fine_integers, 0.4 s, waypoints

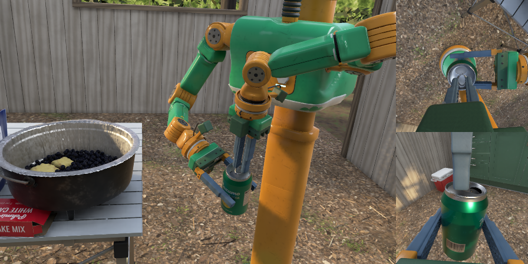R 290 40 84, 9 91 -40, 96 -19 -22, 64. L 300 38 160, -18 -15 -97, -14 -97 18, 12. Camera 925 361 508, -76 -54 -37, -60 80 5
29015,4011,8377,-17105,-12127,-9007,6439,29981,3801,15974,29555,-2265,-2539,1184

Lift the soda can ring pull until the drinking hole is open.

29074,4005,8252,-17011,-12276,-9094,5503,30089,3796,16254,29561,-2268,-2556,0
